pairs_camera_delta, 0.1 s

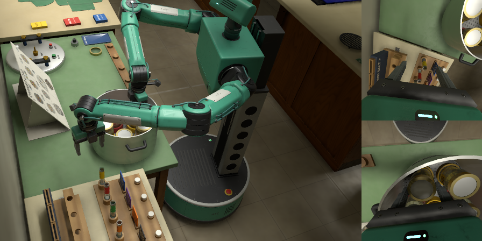R -207 -58 1779, -12 69 71, 49 67 -56, 72. L -344 103 1424, -12 69 72, 84 -31 44, 82. Base. Camera 1392, 12 -69 -71

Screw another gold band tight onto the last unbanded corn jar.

R: position x=-1 y=+1 z=+1 rotation rx=-3.9 ry=+20.6 rz=+20.8 grip=-9 | L: position x=+0 y=+0 z=+0 | base forward=+0 left=+0 turn_left=+0.0
